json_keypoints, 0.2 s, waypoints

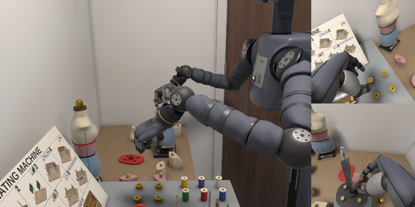R 506 -266 229, 13 53 -84, 97 -22 1, 0, tips 15 37 124, 16 59 125, 7 45 63, -10 43 56, -22 42 51. L 541 280 262, 0 -26 -97, -100 0 0, 20, tips 15 -22 124, 15 -72 126, 7 -43 74, -10 -40 66, -22 -39 59. Base. Camera 488 1152 680, 3 -96 -29, -100 -2 -3
{"right": {"points": [491.0, -329.3, 329.3, 496.4, -263.5, 228.6, 516.0, -268.0, 228.7], "thumb": [15.3, 36.9, 124.1], "index": [15.7, 58.9, 125.4], "middle": [6.8, 45.2, 63.0], "ring": [-10.1, 43.2, 55.8], "little": [-21.9, 41.8, 51.1]}, "left": {"points": [541.1, 310.6, 377.7, 520.8, 279.7, 261.8, 561.1, 279.7, 261.7], "thumb": [15.4, -22.2, 124.3], "index": [15.2, -71.6, 125.6], "middle": [6.6, -43.3, 74.0], "ring": [-9.8, -40.2, 65.8], "little": [-21.7, -39.4, 59.1]}, "base": [0.0, 0.0, 0.000]}

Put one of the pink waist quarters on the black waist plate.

{"right": {"points": [490.9, -328.2, 319.6, 495.7, -262.6, 218.7, 515.9, -267.3, 218.7], "thumb": [16.1, 45.6, 121.3], "index": [16.9, 50.5, 122.5], "middle": [6.7, 44.1, 64.1], "ring": [-10.4, 42.6, 55.9], "little": [-21.2, 40.9, 51.8]}, "left": {"points": [540.9, 310.5, 377.8, 520.5, 279.9, 261.8, 561.1, 279.8, 261.8], "thumb": [15.2, -22.3, 124.3], "index": [15.2, -71.8, 125.6], "middle": [6.6, -43.4, 74.2], "ring": [-9.9, -40.2, 65.3], "little": [-21.6, -39.4, 59.2]}, "base": [0.1, 0.0, 0.000]}
